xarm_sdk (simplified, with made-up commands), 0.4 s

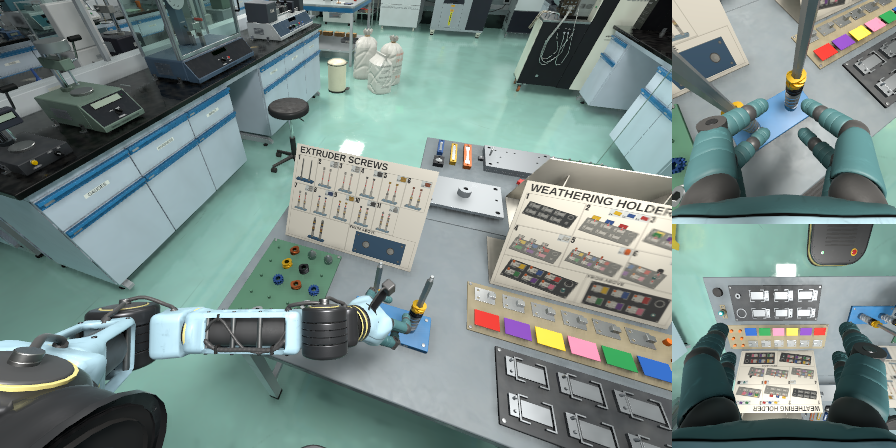R 358 -427 432, 0 0 -100, 0 100 0, 112, tips 19 -66 131, 19 66 131, -19 66 131, -19 -66 131. L 414 2 143, 60 -42 -68, -56 -83 1, 33, tips 19 25 131, 19 -24 131, -19 -24 130, -19 24 131. Base. Head 19 46. Camera 128 24 687, 66 23 -72, 32 -95 0
right.set_servo_cartesian([358.4, -427.1, 432.4, 179.8, -0.1, -179.9])
right.set_gripper_position(850)
right.move_thumb(18.6, -65.9, 131.2)
right.move_index(18.6, 65.7, 131.2)
right.move_middle(-18.6, 65.7, 131.2)
right.move_ring(-18.6, -65.7, 131.2)
left.set_servo_cartesian([413.7, 2.2, 143.3, 179.1, -47.3, -33.4])
left.set_gripper_position(250)
left.move_thumb(18.6, 25.0, 131.0)
left.move_index(18.6, -24.0, 130.7)
left.move_middle(-18.6, -23.9, 130.5)
left.move_ring(-18.6, 24.3, 130.6)
base.move(0.0, 0.0, 0.0)
head.move(18.8, 45.9)

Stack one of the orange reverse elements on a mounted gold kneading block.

right.set_servo_cartesian([359.1, -426.7, 432.2, 179.9, -0.1, -180.0])
left.set_servo_cartesian([433.8, 117.5, 114.4, 178.8, -42.1, -25.5])
left.set_gripper_position(278)
left.move_thumb(18.6, 26.3, 131.4)
left.move_index(18.6, -27.0, 131.4)
left.move_middle(-18.6, -26.7, 131.1)
left.move_ring(-18.6, 26.9, 131.2)
base.move(0.0, -0.1, 0.0)
